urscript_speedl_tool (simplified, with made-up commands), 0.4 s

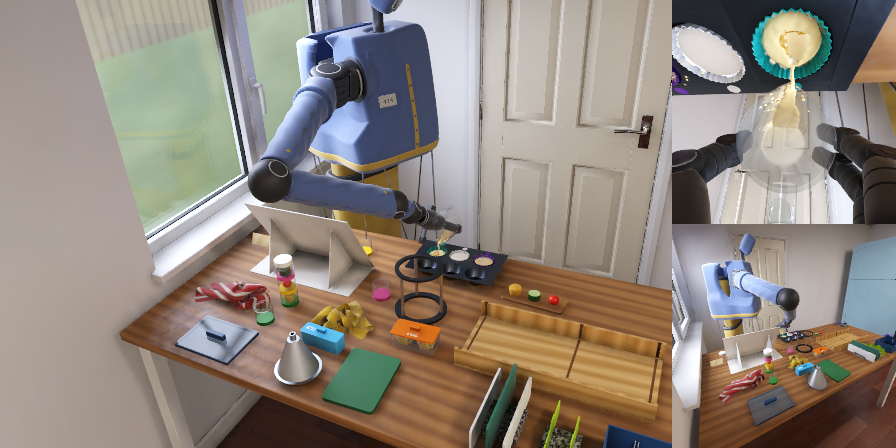R 289 1027 1810, 53 59 61, -76 1 65, 70, tips 0 -47 176, 15 47 178, -15 45 178. Base. Camera 1132, -5 47 88, 99 10 0

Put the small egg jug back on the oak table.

speedl(in_tool([-0.001, 0.001, -0.012, 0.01, -0.14, 0.01]), a=5)
rq_move(161)
set_thumb([0.000, 0.000, 0.000])
set_index([0.000, 0.000, 0.000])
set_middle([0.000, 0.000, 0.000])
set_base([0.000, 0.000, 0.000])
